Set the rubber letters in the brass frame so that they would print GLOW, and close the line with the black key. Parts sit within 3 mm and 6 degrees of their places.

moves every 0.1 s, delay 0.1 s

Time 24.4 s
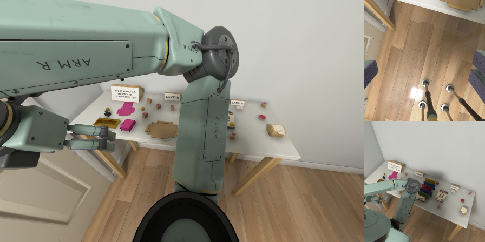C544 R446555289498591541599498510120e518518317

hold
R507499502
R518497506
R532496510501500500500
R544495514502500500500e550513494
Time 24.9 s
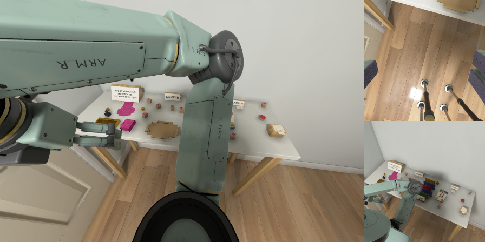C544 R453554291498591542599498511120e525522318

R550496516503500500500e565512482
R554498516504501500500e571515474
R555501517504501500500e571522469
R555502517504501500500e570528463
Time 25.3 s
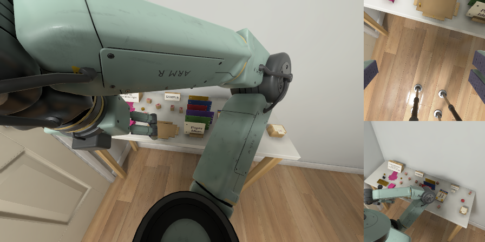C544 R475553297496589546599499510120e553529308

R557503518504501500500e568534456
R557503518504501500500e563539451
R556503518504500500500e555542447
R555504517504500500500e545545447
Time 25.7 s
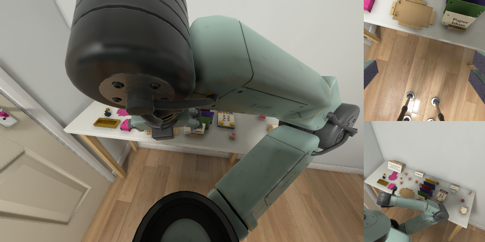C544 R499554305495586551599499510120e579546288

R556505517504501500500e537546445
R556505517504501500500e530543439
R556505517504501500500e524540434
R555505517504501500500e515533435
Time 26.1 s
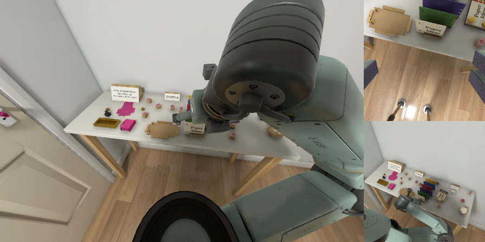C544 R522556312495583556600500510120e592565263

R556506518504501500500e509529435
R555506518504500500500e503522439
R556507518504500500500e499518440
R554509517505501500500e494510446
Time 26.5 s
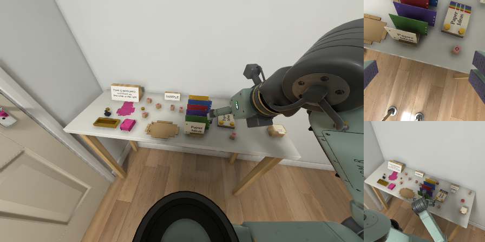C544 R546559319494580560600500510120e593575238

R551511516504501500500e493506453
R546513514503501500500e495513472
R536510512e498515490
R527508509e499512498
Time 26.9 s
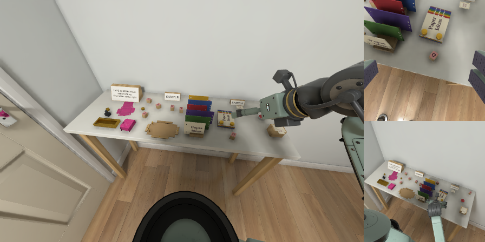C544 R565563324494577563600500509120e591580225

R517505506501501500500e499507499
hold
hold
R499500500500500499500
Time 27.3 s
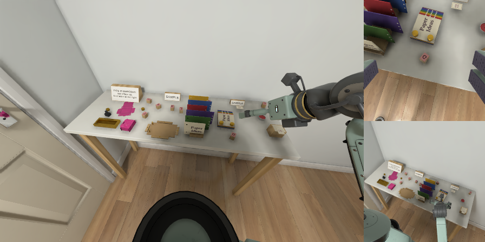C544 R569565326494577564600501508120e591582225

R500500500500500499460
R499503503500503500460
R498507507499508500460
R497509509499513500460
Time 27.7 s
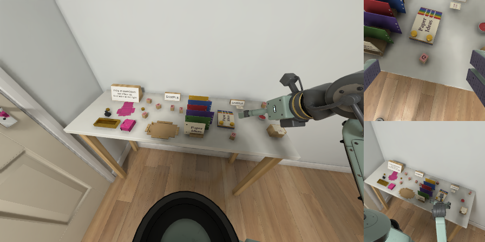C544 R569566327498577564600500503109e591581225

R497509509499517500460
R498508508499518500460
R498509507499519500460
R498509507499519500466
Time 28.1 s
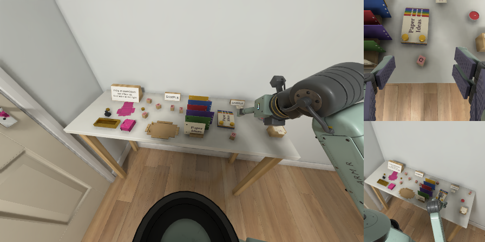C544 R568570330514578561597500477073e592574227

R498508507499519500500
R498508507498519501500
R498508506498519501500
R499508506499519501500e498470513
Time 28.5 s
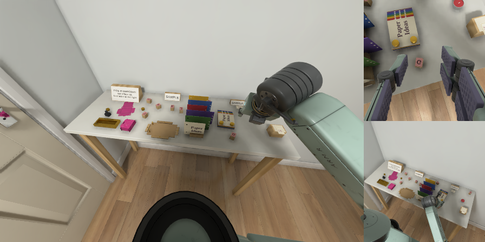C544 R567574333530580552587500451048e592564233

R498508506499519501500e495461510
R498508506499519501500
R498508506499519501500
R498509506499519501500
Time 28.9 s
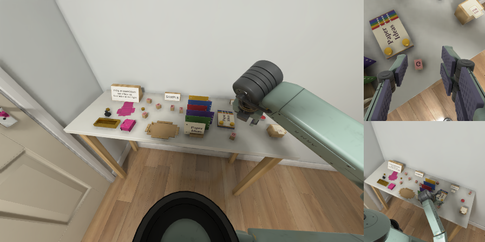C544 R566577336542581541570500429048e591551239

R498509506499519501500
R498509506499519501500
R498509506500519501500
R497509505500519501500
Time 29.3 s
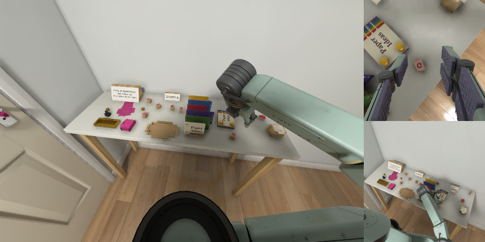C544 R565581339550582527547500412048e589544251

R497509505499519501500e493486525
R498508506499519501500e489477521
R498508506500518501500e488479520
R497509505500518502500
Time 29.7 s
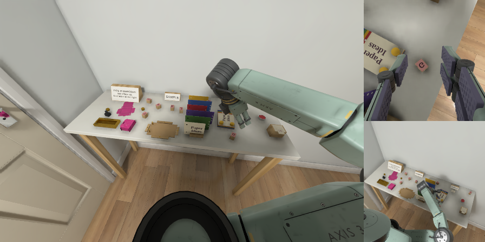C544 R565585341554583511521500402048e585537261

R497510505500519502500
R498509505500519502500
R497509505500519501500
R498509505500519501500
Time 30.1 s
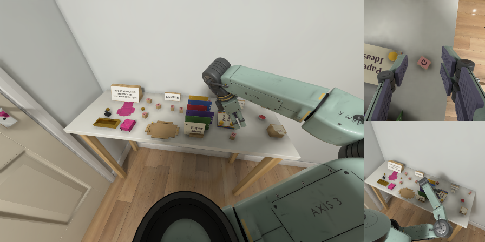C544 R563589343553585496493500400048e582536271

R498510505501519501500
R498510505501518502500
R498510505501519502500
R498511504500518501500e495503515
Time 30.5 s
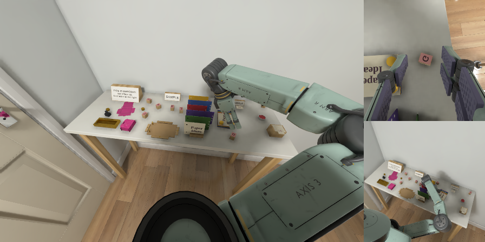C544 R563593345548586482465500406048e580538279

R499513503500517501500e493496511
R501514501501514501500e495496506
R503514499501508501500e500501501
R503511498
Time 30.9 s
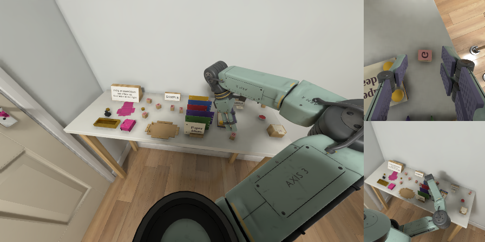C544 R563599346543586473447500415048e579538282

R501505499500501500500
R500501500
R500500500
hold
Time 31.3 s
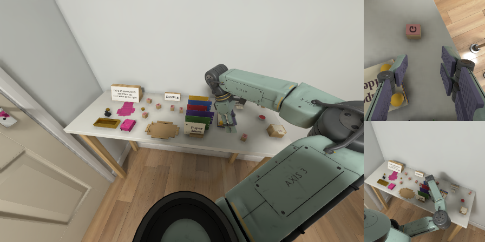C544 R563601346542586473446500416048e579538282

R506496499
R515491499499500498500
R525490498498500496500
R530494498497500495500
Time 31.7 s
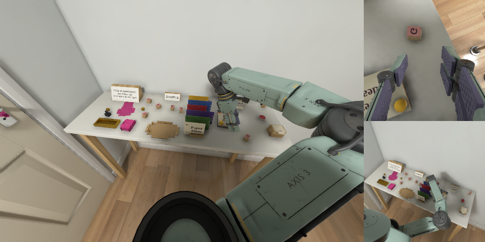C544 R569598345545585472446500416048e579537280

R526502497497500495500
R515511497
R506511498
R502506499
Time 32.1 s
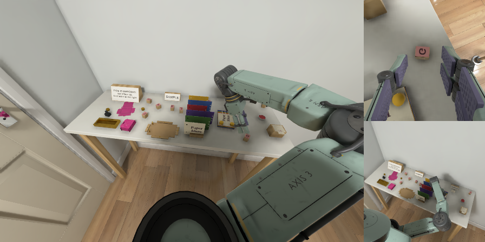C544 R577601344548582469446500416048e580537279

hold
hold
R501500500
R507503497500502500500
R513506494500504500500
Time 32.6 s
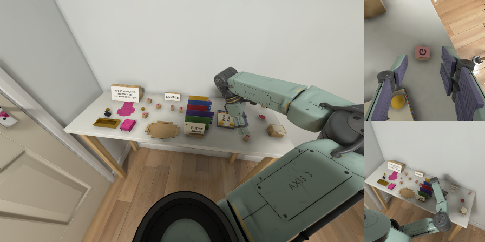C544 R577601344548582469446500416048e580538278

R514510494500504500500
R512513495500504500500
R507515497
R502515499
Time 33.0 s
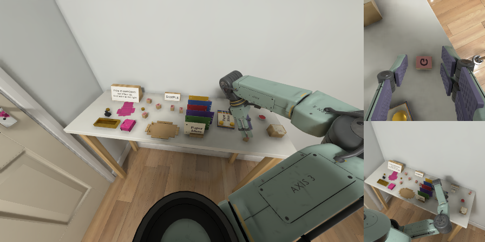C544 R583606341546582466441500419048e582540277

R500512500
R500509500
R500506500
R500504500
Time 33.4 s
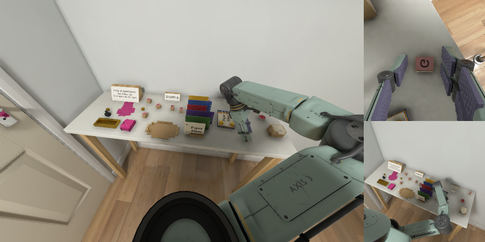C544 R583611341546582466441500419048e583542277

hold
hold
hold
R500500500500500500460
R500500500500500500460
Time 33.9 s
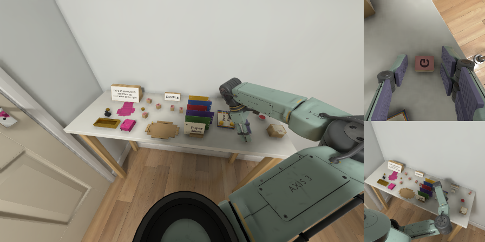C544 R583611341546582466441500419048e583543277

R500500500500500500460
R500500501500500500460
hold
R500500500
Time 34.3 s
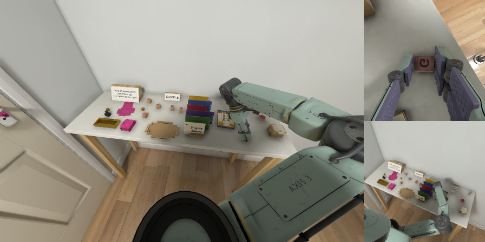C544 R583611341546582466441500419028e583543278

hold
hold
R500493500
R500482500
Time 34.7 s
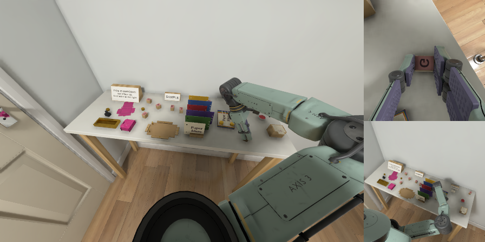C544 R583611341546582466441500419027e582542277

R499468500500499500500
R499457500500496500500
R493453503500491500500e492478492
R485457506500486499500e491480495
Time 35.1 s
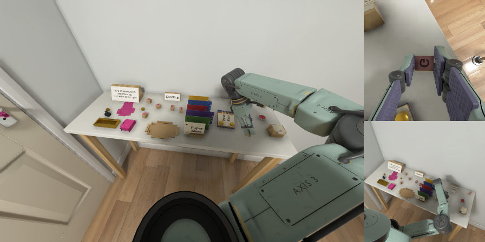C544 R582596341548582469445500417027e580534274

R478466509500482498500e491483498
R473475511500481498500
R472484512500480499500
R472489512500480499500
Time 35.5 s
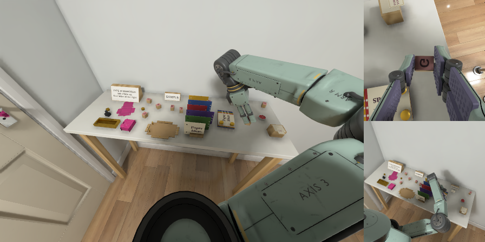C544 R573583345556581482468502405027e576527274

R471492513501480499500
R470494514501481498500
R470497514501481498500
R470498514501480498500e501509511
